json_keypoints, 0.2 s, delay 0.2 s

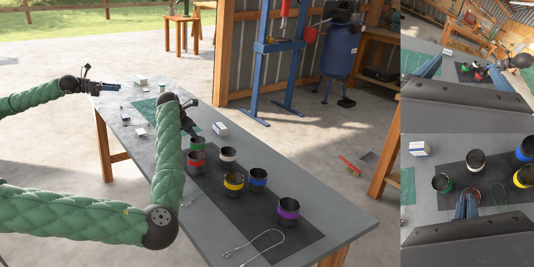R 930 -197 190, 57 -5 -82, -10 -100 0, 5. L 798 186 314, 84 -54 -10, -50 -82 27, 110. Camera 169 -1083 833, 59 65 -48, 75 -66 3
{"right": {"points": [861.2, -191.1, 288.3, 931.1, -185.2, 190.2, 928.7, -209.7, 190.1]}, "left": {"points": [697.8, 250.3, 327.0, 765.7, 132.0, 331.9, 830.5, 239.1, 297.0]}}

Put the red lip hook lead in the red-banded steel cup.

{"right": {"points": [880.6, -192.7, 209.4, 942.6, -188.4, 106.3, 940.7, -208.3, 106.2]}, "left": {"points": [697.7, 250.2, 327.0, 765.7, 132.0, 331.9, 830.4, 239.2, 297.1]}}
